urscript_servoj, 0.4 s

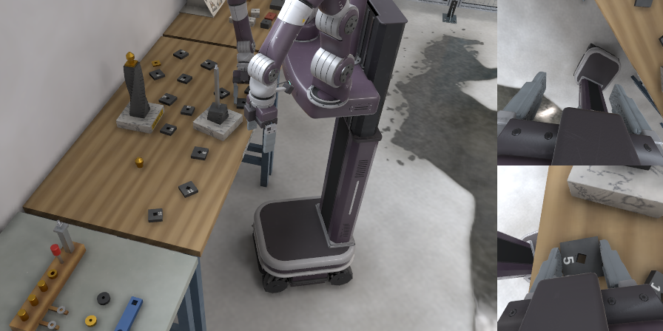R joints 41 52 51 91 -105 -37 -21, 270 -201 19, 13 66 -74, 98 -19 0, 56. L joints 35 6 10 124 0 40 -18, 302 357 323, 1 0 -100, 29 -96 0, 94. Torso joints 855. Base. Camera 496 1361 1224, -11 -70 -71, -99 14 2
servoj([0.7233, 0.9142, 0.8835, 1.5891, -1.8255, -0.6405, -0.3617]) # right
rq_move(104) # right
servoj([0.6142, 0.0975, 0.1750, 2.1660, 0.0061, 0.6965, -0.3205]) # left
rq_move(0) # left
set_torso([0.855])
set_base([0.000, 0.000, 0.0000])

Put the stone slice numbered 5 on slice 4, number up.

servoj([0.7189, 0.8749, 0.8852, 1.6243, -1.8234, -0.6416, -0.3587]) # right
rq_move(129) # right
servoj([0.6153, 0.0976, 0.1752, 2.1661, 0.0065, 0.6959, -0.3219]) # left
